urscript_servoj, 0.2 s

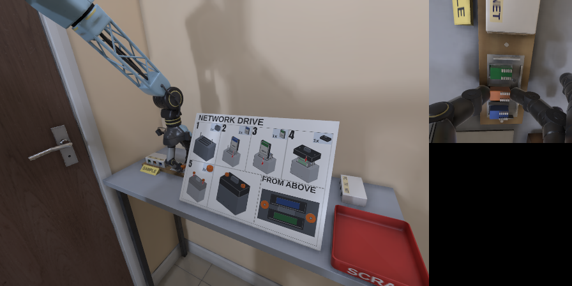R joints -16 62 -22 83 31 37 -9, 845 19 41, 7 -1 -100, 98 -17 7, 28, tips 0 -27 175, 30 98 176, 0 24 178, -30 95 176. Torso joints 615. Camera 230 -400 412, 85 37 -37, 37 -93 -8
servoj([-0.2772, 1.0736, -0.3881, 1.4512, 0.5433, 0.6520, -0.1638])
rq_move(208)
set_thumb([0.000, -0.027, 0.175])
set_index([0.030, 0.098, 0.176])
set_middle([0.000, 0.024, 0.178])
set_ring([-0.030, 0.095, 0.176])
set_torso([0.615])

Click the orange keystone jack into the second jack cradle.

servoj([-0.2860, 1.0551, -0.4032, 1.4665, 0.5374, 0.6605, -0.1455])
rq_move(207)
set_thumb([0.000, -0.028, 0.175])
set_index([0.030, 0.097, 0.176])
set_middle([0.000, 0.025, 0.178])
set_ring([-0.030, 0.094, 0.176])
